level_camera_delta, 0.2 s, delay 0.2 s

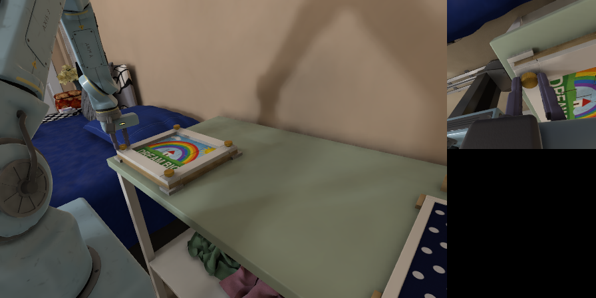R -363 289 715, 0 100 0, 81 0 59, 23. Base. Camera 341, -4 42 91, 100 10 0

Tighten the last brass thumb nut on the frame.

R498500502499537500477
